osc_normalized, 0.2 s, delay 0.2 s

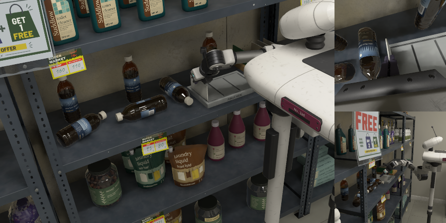R 729 85 1073, 70 0 -72, 0 -100 0, 3. Base. Camera -581 787 1881, 78 -32 -54, -44 -89 -10

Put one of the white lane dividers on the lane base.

[0.005, 0.000, -0.033, 0.000, 0.000, 0.000, 0.99, 0.000, 0.000, 0.000]
